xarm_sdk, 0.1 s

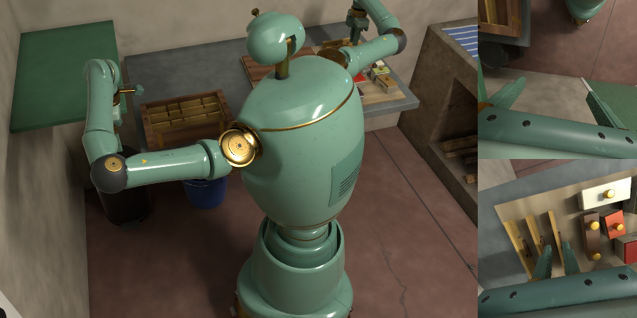R 256 -723 91, 0 0 -100, -80 61 0, 19. L 454 348 228, 0 0 -100, -76 65 0, 110. Base. Camera -445 867 1124, 45 -53 -72, -77 -63 -2
right.set_servo_cartesian([256.4, -722.6, 90.7, 179.9, 0.1, -127.3])
right.set_gripper_position(147)
left.set_servo_cartesian([454.5, 348.1, 228.4, 179.8, 0.0, -130.2])
left.set_gripper_position(850)
base.move(0.0, 0.0, 0.0)

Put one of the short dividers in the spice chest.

right.set_servo_cartesian([256.4, -722.9, 87.6, 180.0, 0.0, -127.4])
left.set_servo_cartesian([454.5, 348.2, 228.3, 179.8, 0.0, -130.2])
